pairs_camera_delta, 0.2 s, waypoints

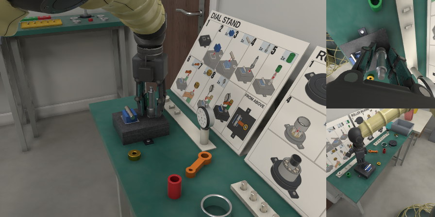R -32 -5 835, 0 88 48, 97 11 -21, 35. Camera 460, -1 -88 -48

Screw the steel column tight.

position x=+0 y=+0 z=+1 rotation rx=-0.2 ry=-23.8 rz=-12.8 grip=-1
